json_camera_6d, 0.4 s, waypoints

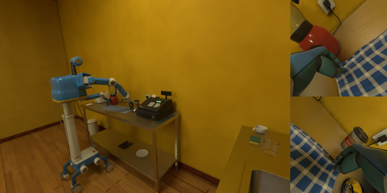R -217 185 2129, 3 98 17, 54 -16 83, 2, tips 15 38 124, 22 55 126, 4 56 125. L -651 147 2408, 3 98 17, -53 16 -83, 3, tips 14 -39 124, 21 -56 125, 4 -57 125. Base. Camera 656, -6 -97 -22
{"right": {"position": [-0.217, 0.185, 2.129], "rotation": [-0.844, -0.071, 0.531, 0.536, -0.160, 0.829], "gripper": 0.002, "thumb": [0.015, 0.038, 0.124], "index": [0.022, 0.055, 0.126], "middle": [0.004, 0.056, 0.125]}, "left": {"position": [-0.651, 0.147, 2.408], "rotation": [0.844, 0.069, -0.531, -0.535, 0.162, -0.829], "gripper": 0.003, "thumb": [0.014, -0.039, 0.124], "index": [0.021, -0.056, 0.125], "middle": [0.004, -0.057, 0.125]}, "base": [0.000, 0.000, 0.000]}

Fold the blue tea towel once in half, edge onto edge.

{"right": {"position": [-0.218, 0.173, 2.128], "rotation": [-0.841, -0.077, 0.536, 0.537, -0.246, 0.807], "gripper": 0.025, "thumb": [0.015, 0.027, 0.124], "index": [0.021, 0.067, 0.125], "middle": [0.004, 0.066, 0.125]}, "left": {"position": [-0.652, 0.133, 2.405], "rotation": [0.841, 0.073, -0.536, -0.536, 0.251, -0.806], "gripper": 0.025, "thumb": [0.015, -0.027, 0.124], "index": [0.021, -0.067, 0.125], "middle": [0.004, -0.067, 0.125]}, "base": [0.000, 0.000, 0.000]}
